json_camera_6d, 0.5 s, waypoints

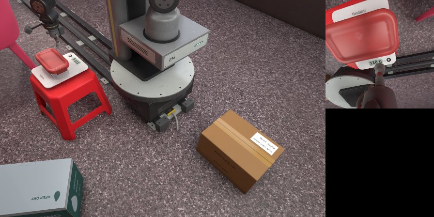R -480 -289 1040, -4 64 77, -69 -57 44, 40. Camera 1011, 3 -64 -77
{"arm": {"position": [-0.480, -0.289, 1.040], "rotation": [-0.721, 0.512, -0.467, -0.692, -0.571, 0.442], "gripper": 0.040}}

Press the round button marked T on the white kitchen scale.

{"arm": {"position": [-0.461, -0.295, 1.111], "rotation": [-0.715, 0.517, -0.471, -0.698, -0.566, 0.438], "gripper": 0.040}}
